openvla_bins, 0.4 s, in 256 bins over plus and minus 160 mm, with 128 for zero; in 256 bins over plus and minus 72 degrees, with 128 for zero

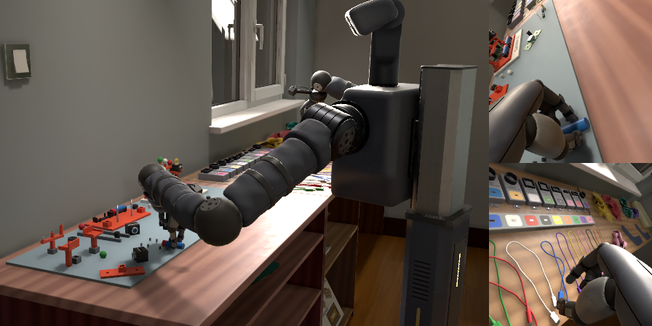R 237 -116 2186, 7 97 24, -27 -22 94, 13, tips 15 27 124, 15 66 126, 7 44 74, -10 40 66, -22 39 60. L -178 207 1538, -2 98 21, -25 20 -95, 2, tips 15 -34 124, 19 -59 125, 6 -44 70, -10 -40 62, -21 -40 55. Base. Camera 551, 2 -98 -21

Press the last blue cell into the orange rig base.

128 128 128 128 128 128 32 128 128 128 128 128 128 128 128 128 128 128 128 128 128 128 128 126 128 128 128 128 0 128 128 128 128 128 128 128 128 125 128 127 125 128 128 126 128 128 128
